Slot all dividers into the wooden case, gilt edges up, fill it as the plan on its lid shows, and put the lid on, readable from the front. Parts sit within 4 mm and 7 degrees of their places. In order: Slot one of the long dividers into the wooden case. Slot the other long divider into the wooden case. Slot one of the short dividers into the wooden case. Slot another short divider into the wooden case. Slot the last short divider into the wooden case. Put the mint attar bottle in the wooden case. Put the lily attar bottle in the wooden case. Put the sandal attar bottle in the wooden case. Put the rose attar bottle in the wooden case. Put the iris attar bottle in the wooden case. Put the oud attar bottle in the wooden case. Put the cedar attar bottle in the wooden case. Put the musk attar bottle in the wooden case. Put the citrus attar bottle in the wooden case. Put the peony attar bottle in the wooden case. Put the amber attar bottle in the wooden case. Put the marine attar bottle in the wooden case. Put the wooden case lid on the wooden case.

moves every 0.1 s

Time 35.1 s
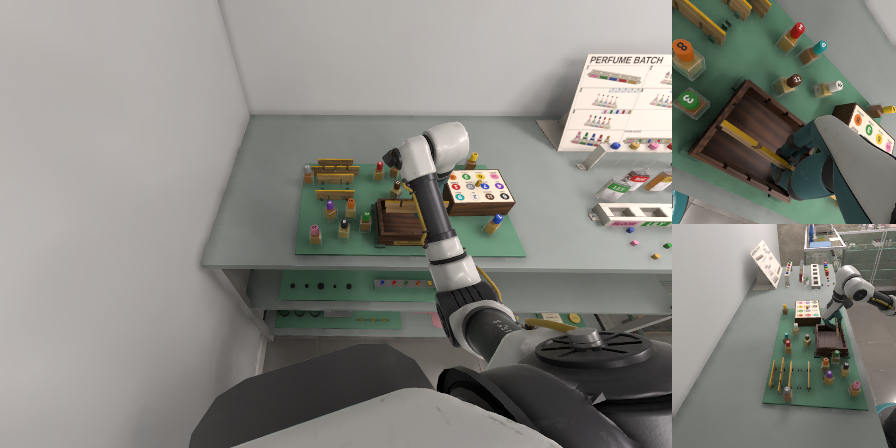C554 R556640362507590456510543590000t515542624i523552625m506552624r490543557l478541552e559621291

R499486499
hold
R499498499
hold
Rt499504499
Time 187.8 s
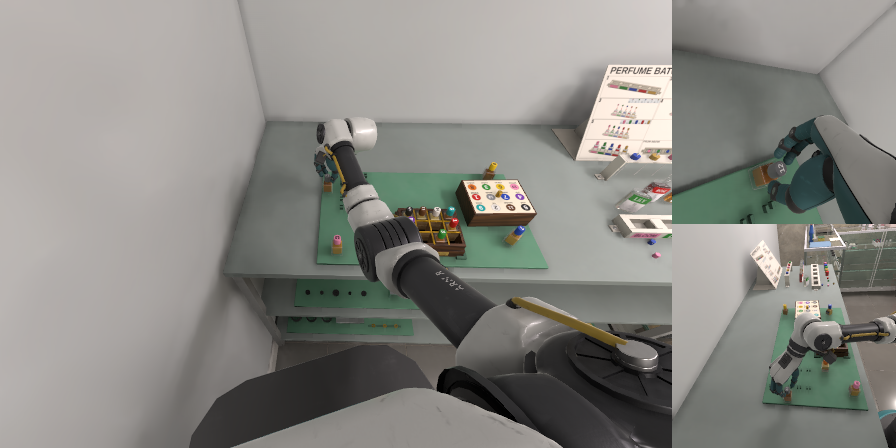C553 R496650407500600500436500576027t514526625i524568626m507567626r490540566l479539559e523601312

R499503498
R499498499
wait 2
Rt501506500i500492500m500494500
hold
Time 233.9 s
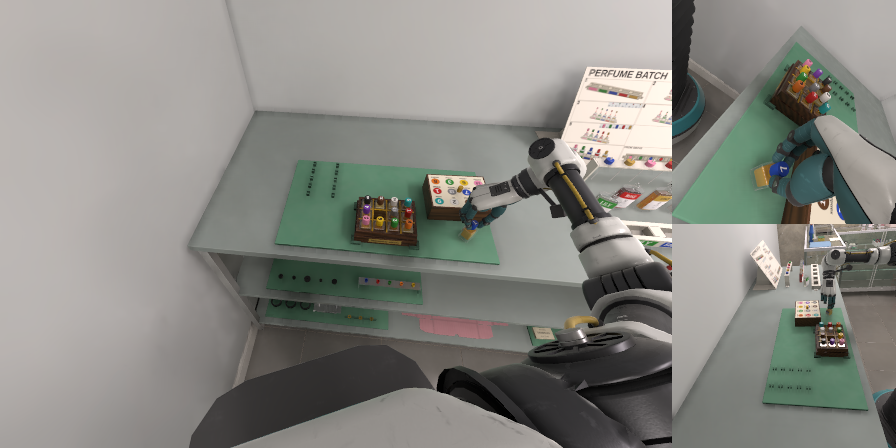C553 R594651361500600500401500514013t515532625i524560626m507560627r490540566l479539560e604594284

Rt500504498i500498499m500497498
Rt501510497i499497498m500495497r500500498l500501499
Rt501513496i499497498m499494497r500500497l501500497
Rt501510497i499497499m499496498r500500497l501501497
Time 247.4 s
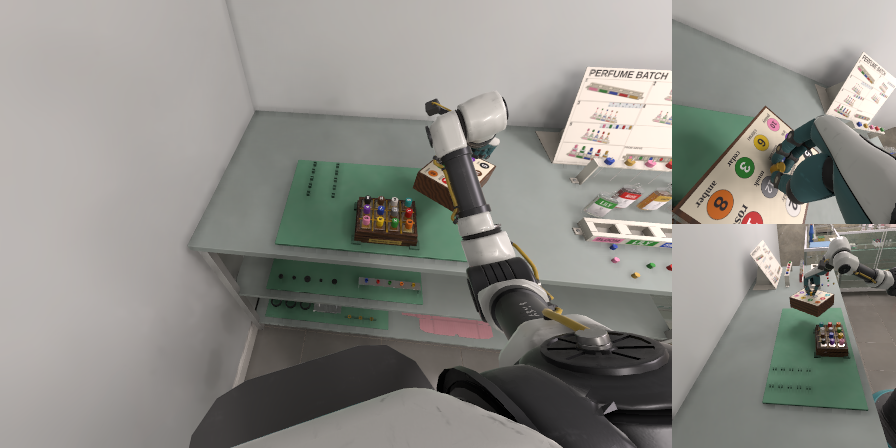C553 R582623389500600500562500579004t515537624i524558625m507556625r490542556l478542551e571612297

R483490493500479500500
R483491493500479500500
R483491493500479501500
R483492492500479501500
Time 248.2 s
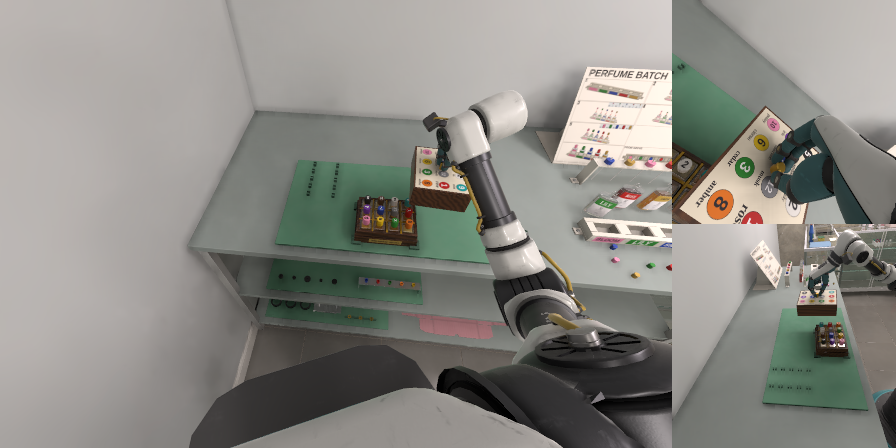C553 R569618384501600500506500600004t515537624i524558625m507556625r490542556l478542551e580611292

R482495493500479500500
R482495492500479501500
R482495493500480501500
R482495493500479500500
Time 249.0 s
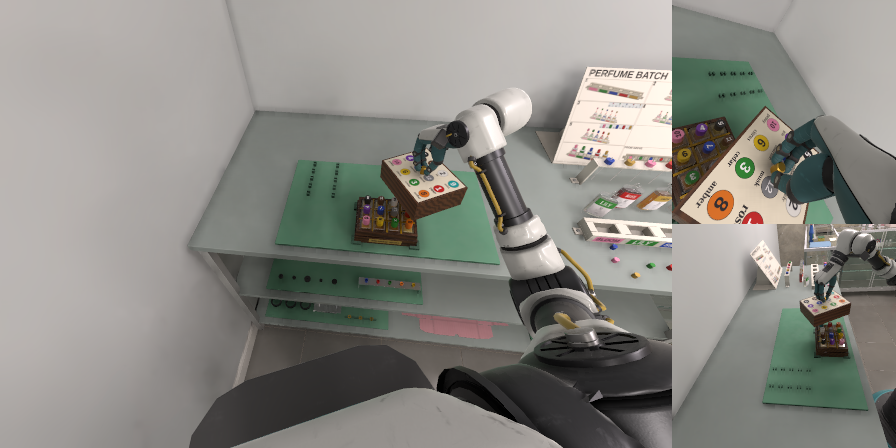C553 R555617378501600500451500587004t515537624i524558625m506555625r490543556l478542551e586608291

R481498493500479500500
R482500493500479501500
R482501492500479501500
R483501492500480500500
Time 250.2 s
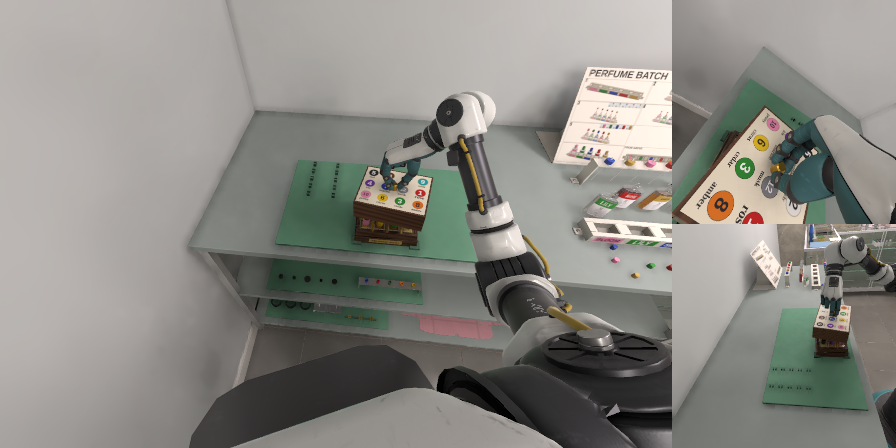C553 R538625372500600501402500520004t515537624i525558625m506555625r490543556l478542551e574610299

R496506498500482500500
R498504498500485500500
R498502498500487500500
R499501498500491500500
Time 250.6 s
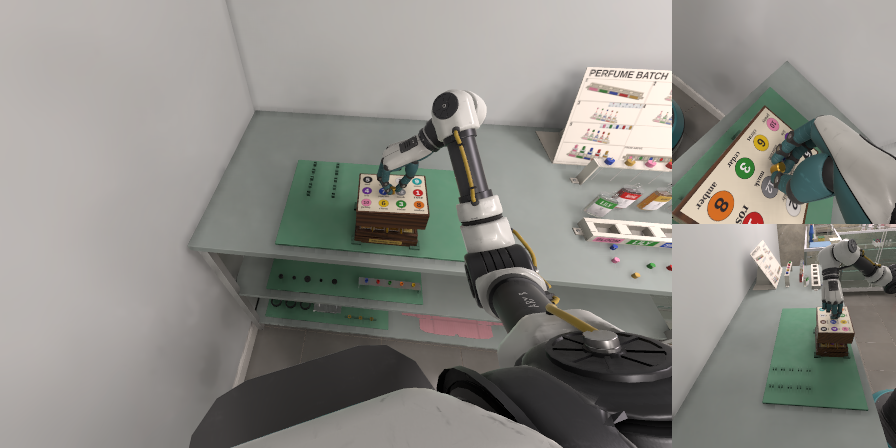C553 R538627372500600500400500500004t515537624i525558625m506555625r490543556l478542551e570609302

hold
Rt501512496i497491496m501496498
hold
hold
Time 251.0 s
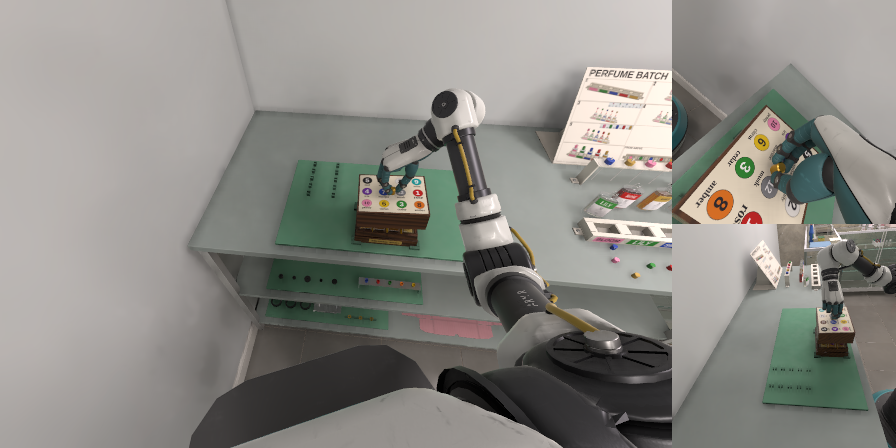C553 R538627372500600500400500498005t515537624i524558625m507555625r490543556l478542551e569608303

R500503500500503502500
R501510502499505505500
R502516501
R501517500
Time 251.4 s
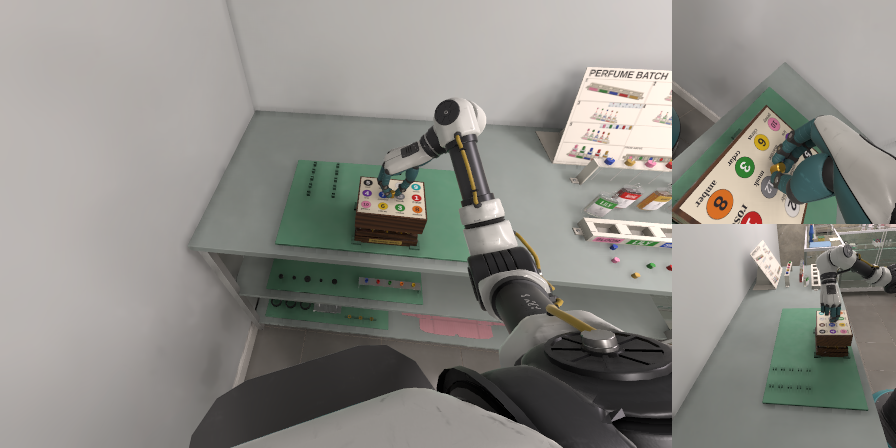C553 R538632373495600499400495503005t515537624i523558625m507555625r490543556l478542551e571609301

R499512499
R498507498501500500500
R499503498
R500503499
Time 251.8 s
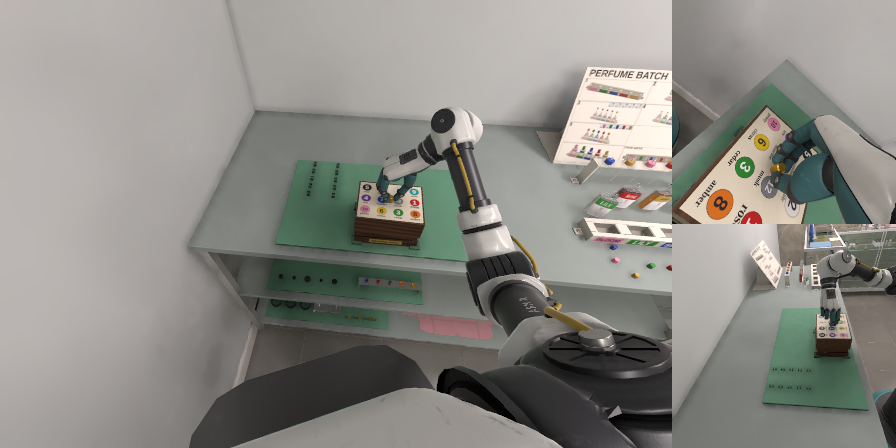C553 R538636373495600500400495503005t515537624i523558625m507555625r490543556l478542551e570611299

R500501500
R500500501
R501499499
R501499497500499500500
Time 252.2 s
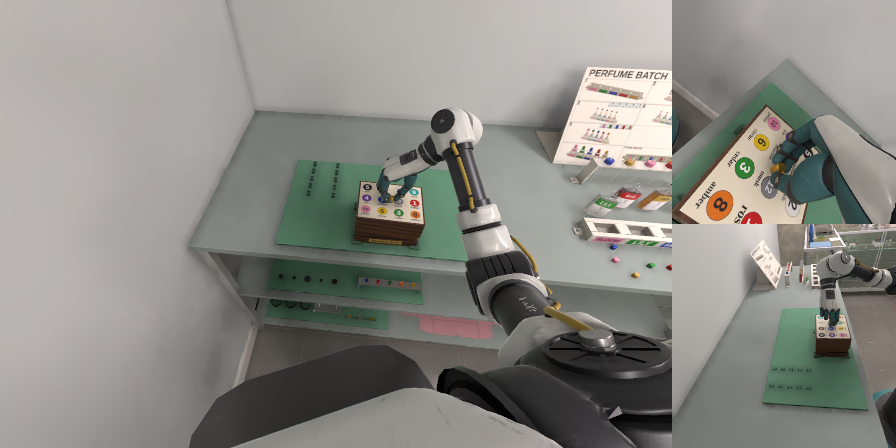C553 R539637373495600500400495503005t515537624i523558625m507555625r490543556l478542551e570611300

R499498496
R497498496500500500500
R496498498500502500500
R496498500
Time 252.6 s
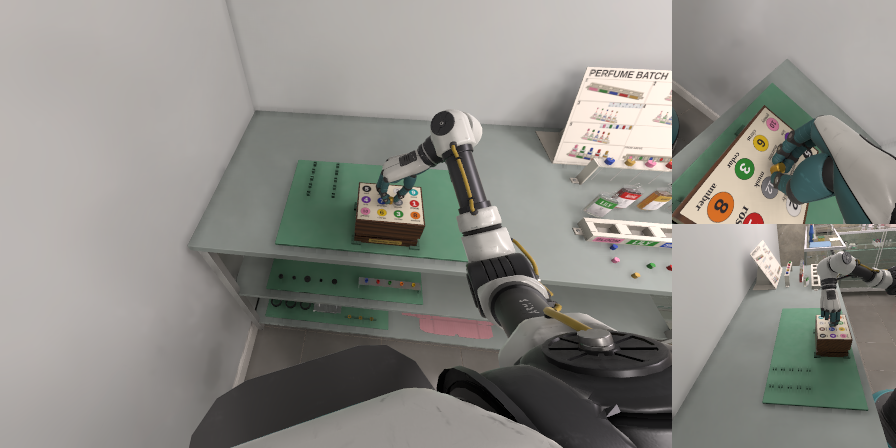C553 R538637372495600500400495503005t515537624i523558625m507555625r490543556l478542551e571611299

R498498501
R501498501500499500500
R501499499
R501500498
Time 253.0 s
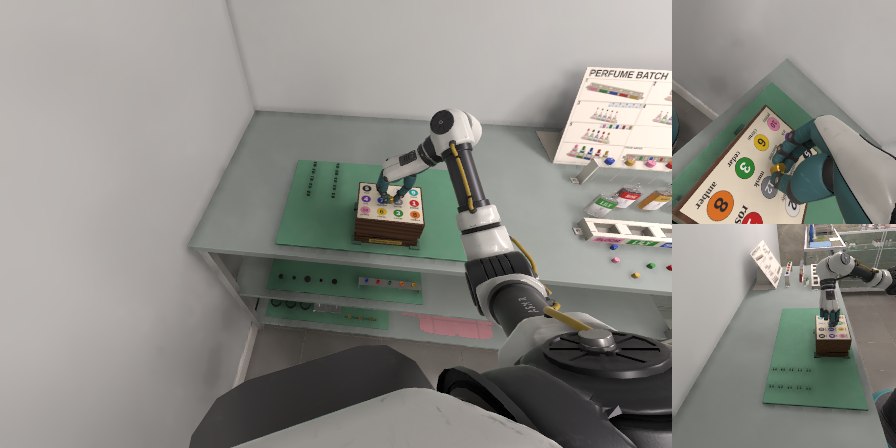C553 R538637373495600500400495503005t515537624i523558625m507555625r490543556l478542551e570611299

hold
hold
hold
R499501498
R499505498
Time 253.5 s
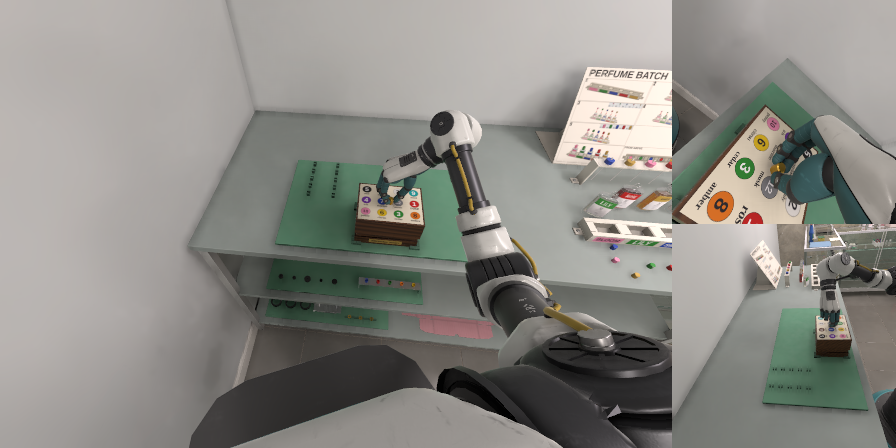C553 R538638373495600500400495503005t515537624i523558625m507555625r490543556l478542551e570611299

R499508498
R499507499
R499504499
hold
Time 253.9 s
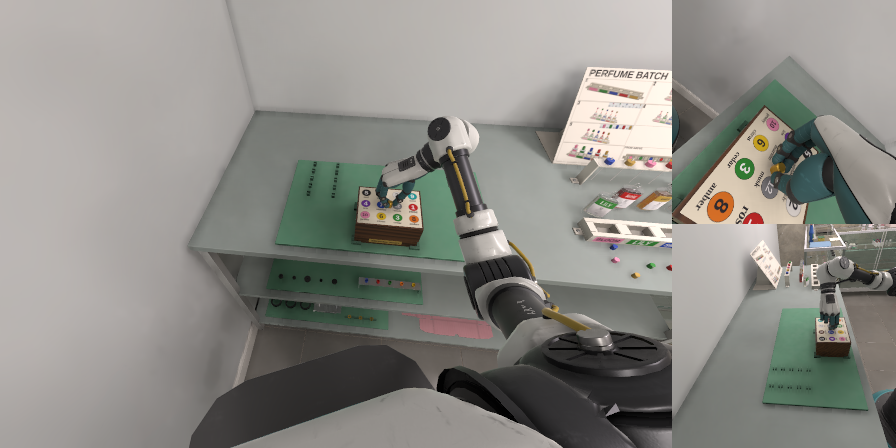C553 R538641373495600500400495503005t515537624i523558625m507555625r490543556l478542551e570612298

hold
Rt501510497i499493498m499497499
Rt500503499i500498499m500499499
Rt500499500i500501500m500501500
Rt500497500i499503500m501503500
Rt500495500i500505500m500505500
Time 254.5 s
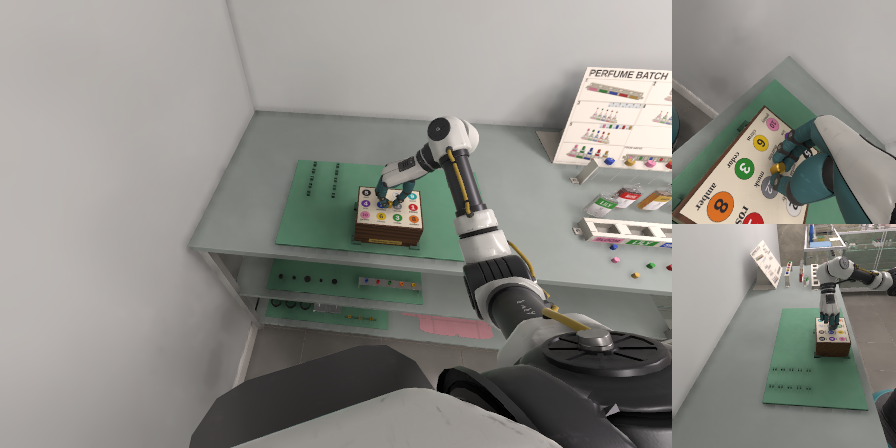C553 R538641373495600500400495503010t515534624i523560625m507558625r490543556l478542551e569612298

Rt500483500i501517500m500518500r500498504l500498504
Rt500474500i500526500m500530499r500499503l500499503
Rt500467500i500534500m500531500r500498506l501498505
Rt500469499i499530499m500532500r500499504l500500503
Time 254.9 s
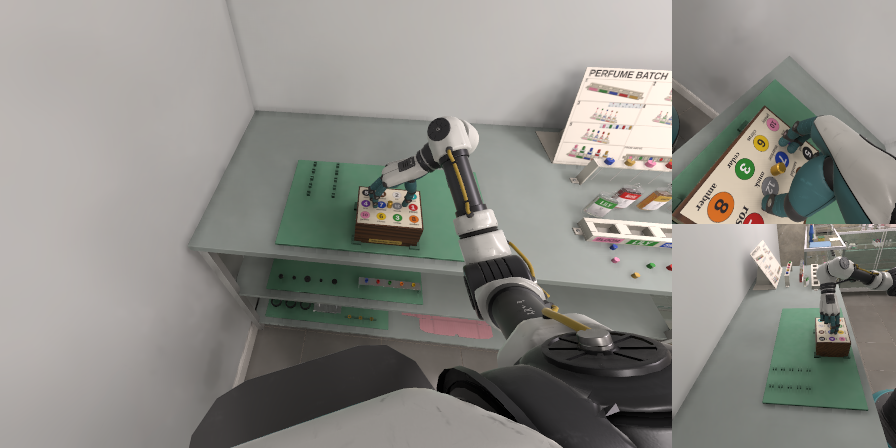C553 R538641373495600500400495503063t515509625i524588626m507586625r490541560l478540554e569612299

Rt500479498r500500504l500500503
Rr500500502l500500502
Rr500500502
Rm499500500r500500502l501500501
Rr500500502l501500501
R499497499
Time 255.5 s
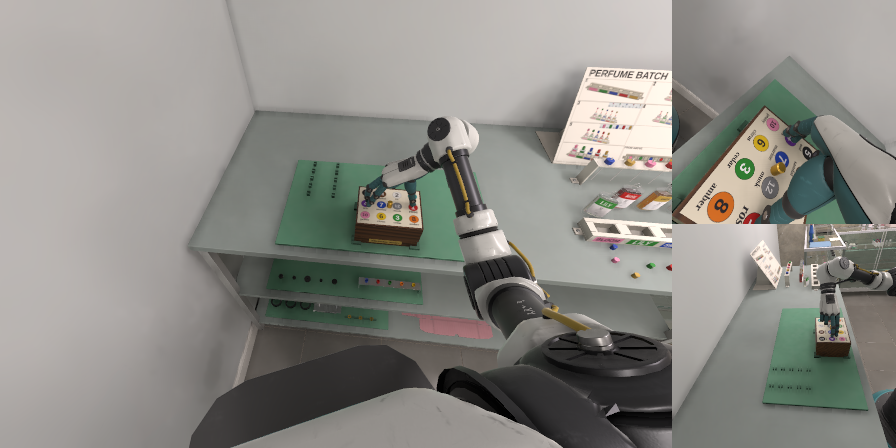C553 R538641373495600500400495503096t515488623i523606624m506606626r490541565l478540558e569612299

R499489499r500499501l500499501
R499479498
R501468495500502500500
R504463490500505499500
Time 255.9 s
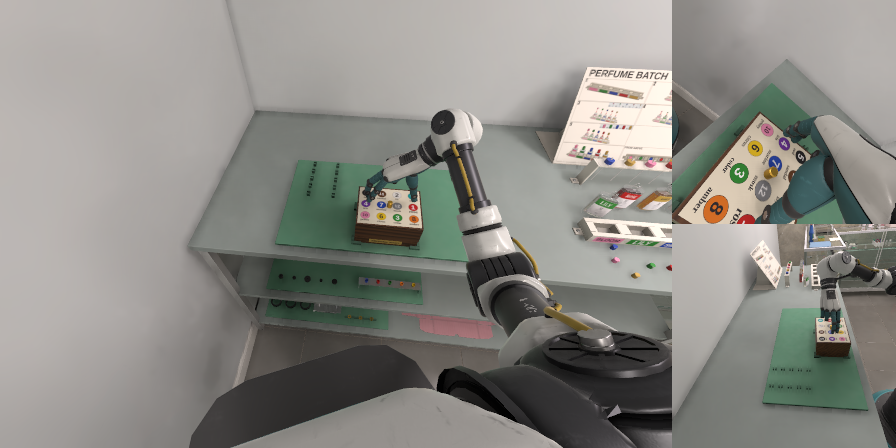C553 R538635372495600500400495504096t515488623i523606624m506606626r490540566l478539559e571610299

R509462481500511498500l501500500
R512465473499516497500
R513468469499518498500
R513470469500517498500
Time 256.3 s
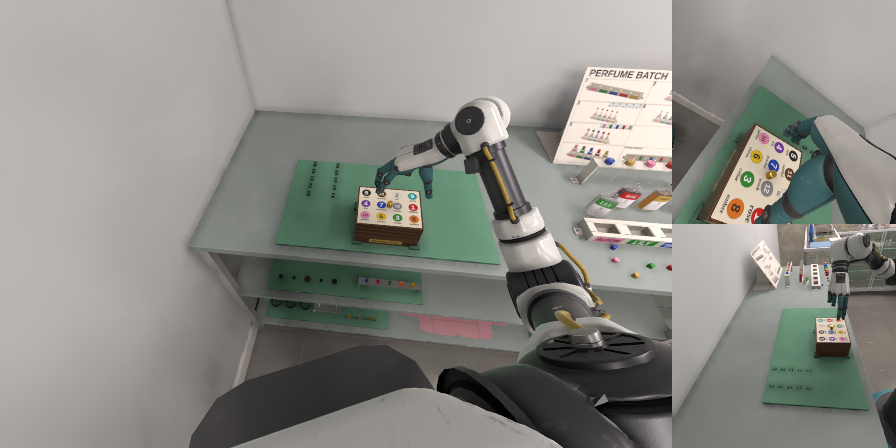C553 R543621364498600500403498522096t515488623i523606624m506606626r490540566l479539559e588606292

R510475474500514498500
R506481480499510498500
R502489489499506500500
hold
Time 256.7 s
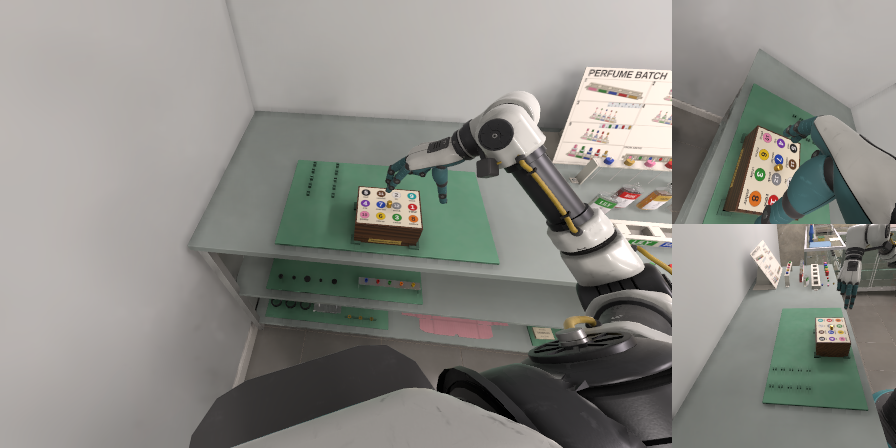C553 R546614356500600500407500537096t515488623i523606624m506606626r490540566l479539559e604594284

hold
hold
hold
hold
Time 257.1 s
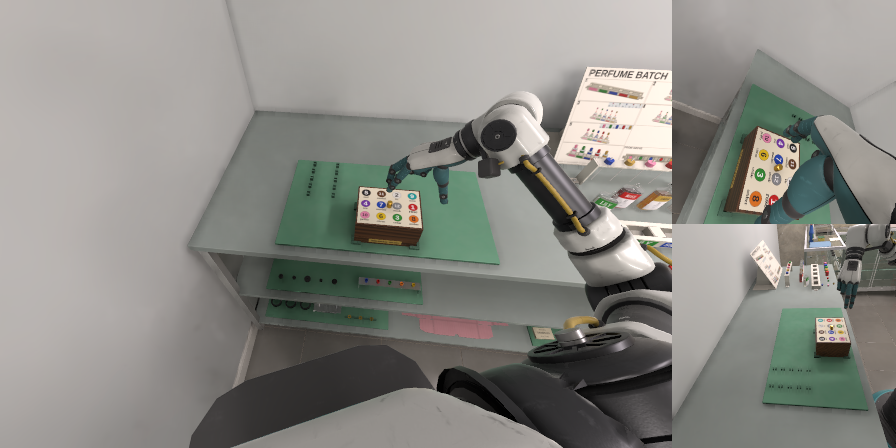C553 R546614356500600500407500537096t515488623i523606624m506606626r490540566l479539559e605594284

hold
R498499500
hold
hold
R499499500
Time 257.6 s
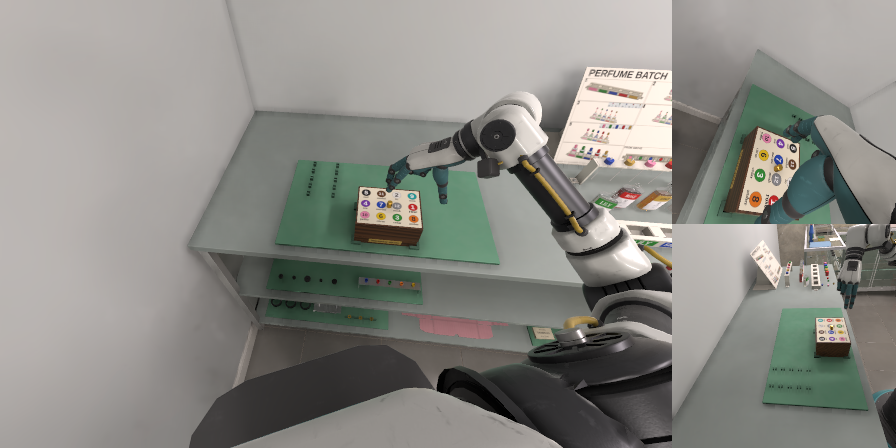C553 R546614356500600500407500537096t515488623i523606624m506606626r490540566l479539559e604594284

hold
hold
hold
hold
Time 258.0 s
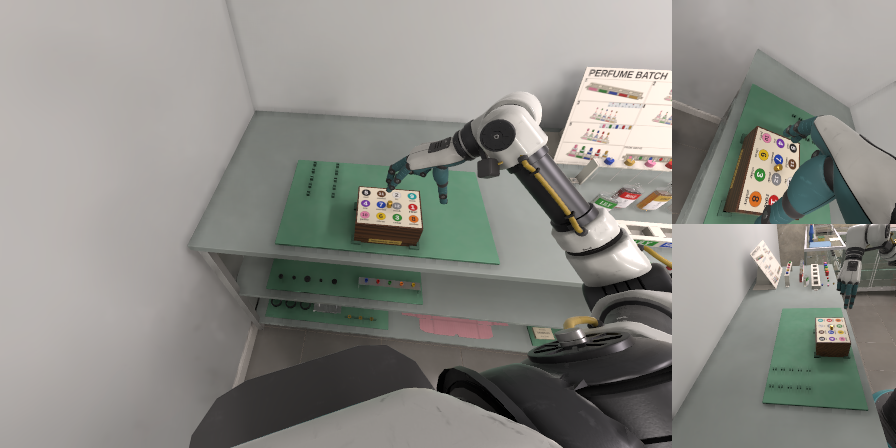C553 R546614356500600500407500537096t515488623i523606624m506606626r490540566l479539559e604594284

hold
hold
hold
hold
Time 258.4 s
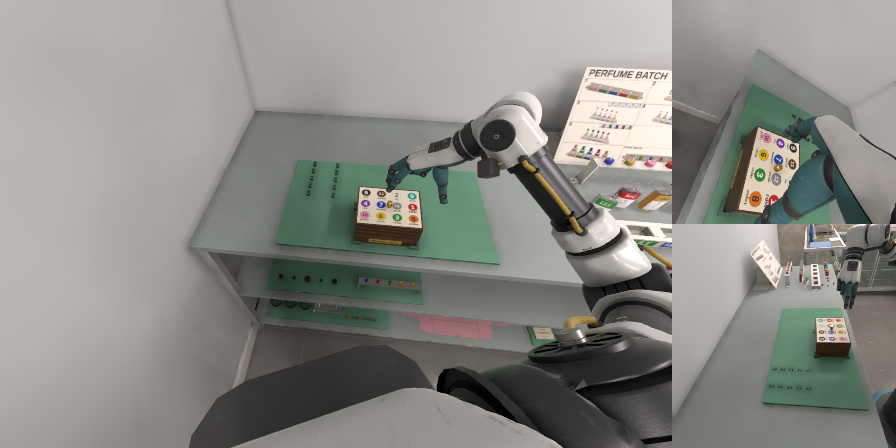C553 R546614356500600500407500537096t515488623i523606624m506606626r490540566l479539559e604594284

done
